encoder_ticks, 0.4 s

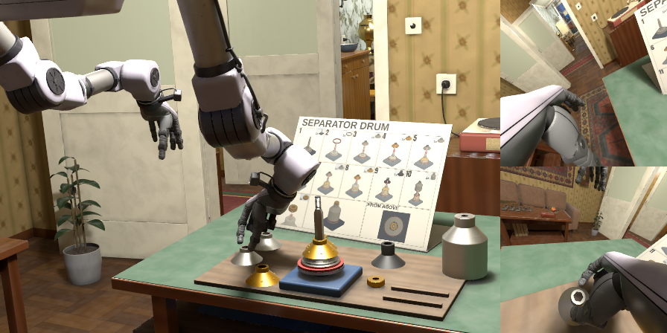R joints 10 7 64 49 -60 -44, 441 -206 52, -22 30 -93, 85 52 -3, 23, tips 15 20 124, 23 73 126, 5 43 74, -11 40 66, -27 38 59. L joints 29 -14 63 163 56 -172, 635 25 224, 0 0 -100, -100 0 0, 96, tips 15 12 123, 26 -105 124, 5 -106 125, -16 -106 122, -40 -102 103. Torso joints 672. Base. Camera -1055 -567 575, 95 22 -22, 21 -98 -6
2157,2129,2781,2605,1368,1547,23,15,20,124,23,73,126,5,43,74,-11,40,66,-27,38,59,2380,1892,2766,3908,2687,86,96,15,12,123,26,-105,124,5,-106,125,-16,-106,122,-40,-102,103,672,0,0,2048

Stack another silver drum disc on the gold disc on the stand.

2170,2127,2742,2615,1386,1524,14,15,25,124,23,65,126,5,43,73,-12,40,65,-27,38,59,2380,1892,2766,3908,2687,86,96,15,12,123,26,-105,124,5,-106,125,-16,-106,122,-40,-102,103,672,0,0,2048
